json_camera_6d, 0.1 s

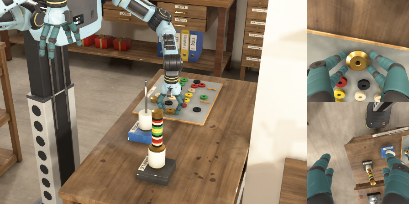R -291 -174 1385, -1 88 47, 52 -40 76, 112, tips 19 -66 131, 19 66 131, -19 66 131, -19 -66 131. L 74 31 1909, -1 88 47, -99 -8 14, 48, tips 18 32 131, 19 -32 131, -19 -31 131, -19 31 131. Base. Camera 953, 1 -88 -47
{"right": {"position": [-0.291, -0.174, 1.385], "rotation": [-0.855, -0.251, 0.454, 0.519, -0.400, 0.756], "gripper": 0.112, "thumb": [0.019, -0.066, 0.131], "index": [0.019, 0.066, 0.131], "middle": [-0.019, 0.066, 0.131], "ring": [-0.019, -0.066, 0.131]}, "left": {"position": [0.074, 0.031, 1.909], "rotation": [-0.160, 0.462, -0.872, -0.987, -0.085, 0.136], "gripper": 0.048, "thumb": [0.018, 0.032, 0.131], "index": [0.019, -0.032, 0.131], "middle": [-0.019, -0.031, 0.131], "ring": [-0.019, 0.031, 0.131]}, "base": [0.000, 0.000, 0.000]}

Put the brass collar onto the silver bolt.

{"right": {"position": [-0.291, -0.174, 1.385], "rotation": [-0.855, -0.251, 0.454, 0.519, -0.399, 0.756], "gripper": 0.112, "thumb": [0.019, -0.066, 0.131], "index": [0.019, 0.066, 0.131], "middle": [-0.019, 0.066, 0.131], "ring": [-0.019, -0.066, 0.131]}, "left": {"position": [0.073, 0.032, 1.910], "rotation": [-0.160, 0.462, -0.873, -0.987, -0.084, 0.136], "gripper": 0.050, "thumb": [0.018, 0.033, 0.131], "index": [0.019, -0.033, 0.131], "middle": [-0.019, -0.034, 0.131], "ring": [-0.019, 0.034, 0.131]}, "base": [0.000, 0.000, 0.000]}
